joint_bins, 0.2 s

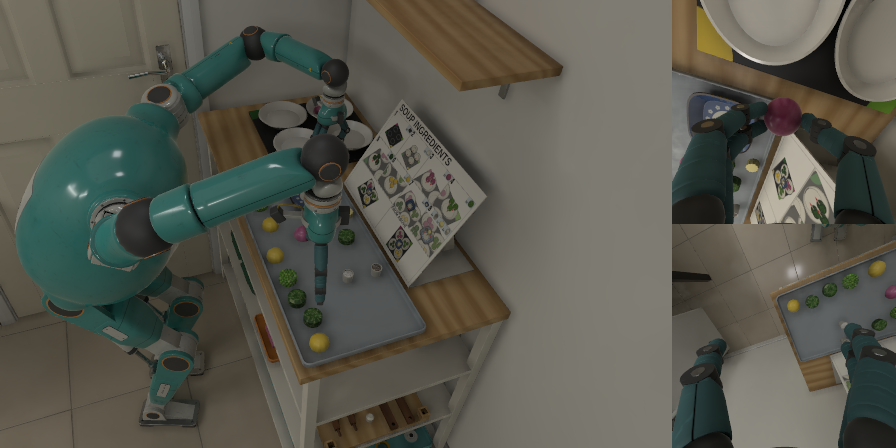R joints 7 141 37 64 -49 110 100, 469 -407 312, 0 0 -100, 0 100 0, 126, tips 0 -75 146, 12 74 147, -12 74 147. L joints 127 74 -82 95 -74 93 82, 543 235 100, 1 0 -100, 84 54 0, 35, tips 0 26 145, 12 -25 146, -12 -26 147. Torso joints 353. Base. Camera 406 -1057 1039, 10 71 -69, 100 -7 7

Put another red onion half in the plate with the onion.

128 128 128 128 128 128 128 255 128 128 128 128 128 128 128 128 128 125 143 125 119 126 131 104 41 128 128 128 128 128 128 128 128 128 128 128 128 128
